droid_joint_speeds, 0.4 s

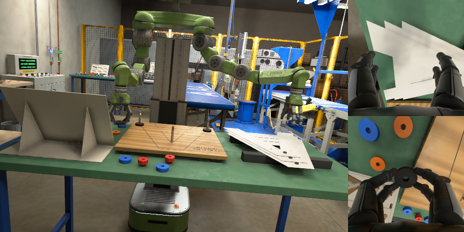R joints 3 -4 54 54 131 132 19, 526 -221 102, 0 -1 -100, -34 94 -1, 33, tips 19 -25 145, 18 24 145, -18 24 145, -18 -24 145. L joints 60 44 20 35 138 122 -103, 376 711 153, 0 0 -100, 100 -2 0, 126, tips 18 74 147, 18 -74 147, -18 -74 147, -18 74 147. Torso joints 832. Base. Camera 1656 54 402, -98 0 -21, -2 100 8

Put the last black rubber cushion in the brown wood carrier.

[-0.50, 0.25, -0.10, -0.07, -0.09, 0.11, 0.42, 0.86, 0.000, 0.000, 0.000, 0.000, 0.000, 0.000, 0.000, 0.000, 0.000, 0.000, 0.000, 0.000, 0.00, -0.01, 0.01, 0.00, 0.00, 0.01, 0.00, 0.00, 0.000, 0.000, 0.000, 0.000, 0.000, 0.000, 0.000, 0.000, 0.000, 0.000, 0.000, 0.000, 0.000, 0.000, 0.000, 0.000]
